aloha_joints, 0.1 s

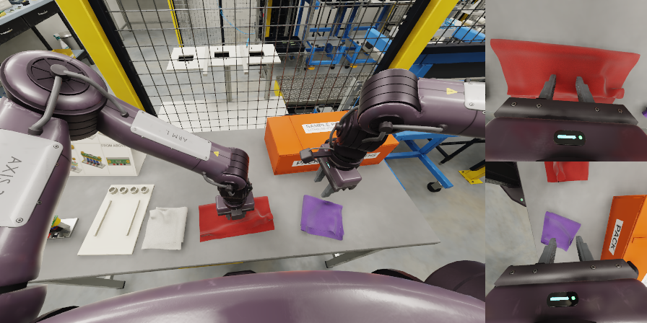R joints 130 64 -126 133 -80 13 61, 358 -256 182, 0 0 -100, 100 7 0, 39. L joints 104 1 -127 106 -51 3 15, 359 -8 21, 0 0 -100, 6 -100 0, 39. Torso joints 775. Base. Head -6 53. Camera 129 -9 628, 60 -6 -80, -10 -100 0
[1.808, 0.023, -2.225, 1.855, -0.890, 0.058, 0.266, 0.36, 2.270, 1.116, -2.194, 2.317, -1.390, 0.219, 1.060, 0.35, 0.775, 0.000, 0.000, 0.000, -0.099, 0.919]

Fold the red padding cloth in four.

[1.792, 0.019, -2.235, 1.845, -0.884, 0.047, 0.262, 0.36, 2.270, 1.117, -2.194, 2.317, -1.390, 0.219, 1.060, 0.35, 0.775, 0.000, 0.000, 0.000, -0.098, 0.919]
